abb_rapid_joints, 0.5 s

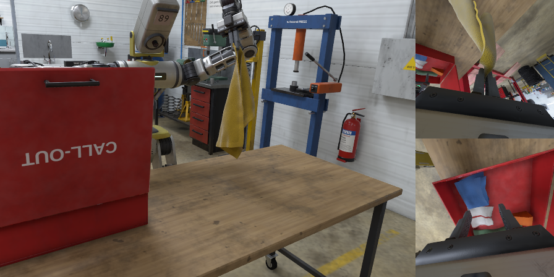R joints 99 76 -94 115 -86 94 -52, 377 -342 226, 0 0 -100, 100 1 0, 61. L joints 128 46 -74 96 103 -101 -6, 433 183 546, 52 -18 -84, 78 50 38, 5. Torso joints 448. Base. Camera 1470 -650 573, -78 55 -28, 56 83 5
T_ROB_R: MoveAbsJ [99.2,75.9,-93.8,114.7,-85.8,93.8,-51.9], vmax, fine, tool0;
T_ROB_R: g_MoveTo 60.7;
T_ROB_L: MoveAbsJ [127.9,45.6,-74.4,95.9,103.2,-101.1,-6.1], vmax, fine, tool0;
T_ROB_L: g_MoveTo 4.7;
Set_torso [447.6];
Set_base [0.0,0.0,0.0];

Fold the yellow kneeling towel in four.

T_ROB_L: MoveAbsJ [126.5,45.0,-72.8,95.0,102.1,-102.0,-25.7], vmax, fine, tool0;
T_ROB_L: g_MoveTo 0.0;
Set_base [0.0,-0.1,0.0];
